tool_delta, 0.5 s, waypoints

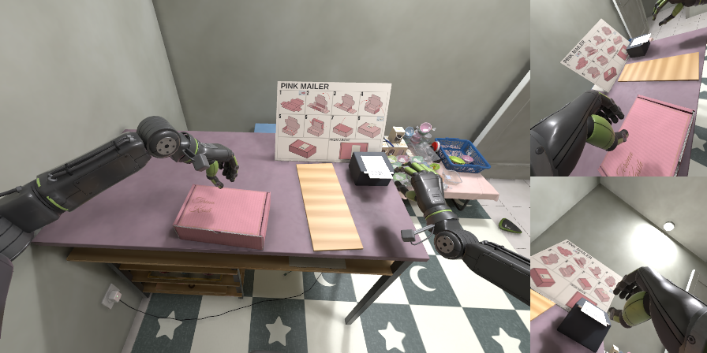R 397 489 487, -10 47 88, -6 -88 47, 25, tips 15 26 125, 21 67 126, 4 67 125, -12 67 122, -27 70 109. L -107 455 441, 9 100 -1, -68 5 -73, 20, tips 15 -29 124, 21 -64 125, 4 -64 125, -12 -65 122, -27 -67 109. Base. Head 3 46. Camera 1430, 0 71 71, 100 0 0

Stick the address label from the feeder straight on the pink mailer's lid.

R504470531500500500501t500500500m500500500l500500500 L500500500500500500501t500500500i500500500m500500500r500500500l500500500 B500500500
